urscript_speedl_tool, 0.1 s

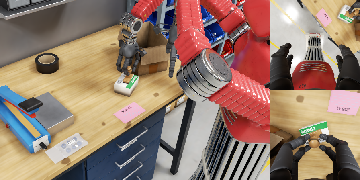R 27 818 1143, 0 100 0, -60 0 -80, 25, tips 19 -20 146, 18 21 147, -18 21 147, -18 -21 147. L 185 596 898, 0 100 0, 1 0 100, 126, tips 18 74 147, 18 -74 147, -18 -74 147, -18 74 147. Camera 928, 5 63 77, 100 -7 0

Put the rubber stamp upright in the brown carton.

speedl(in_tool([0.000, 0.000, 0.000, 0.00, 0.00, 0.00]), a=5) # right
rq_move(218) # right
set_thumb([0.000, 0.026, 0.000]) # right
set_index([0.000, -0.025, 0.000]) # right
set_middle([0.000, -0.026, 0.000]) # right
set_ring([0.000, 0.030, 0.000]) # right
speedl(in_tool([0.000, 0.000, 0.000, 0.00, 0.00, 0.00]), a=5) # left
rq_move(0) # left
set_thumb([0.000, 0.000, 0.000]) # left
set_index([0.000, 0.000, 0.000]) # left
set_middle([0.000, 0.000, 0.000]) # left
set_ring([0.000, 0.000, 0.000]) # left
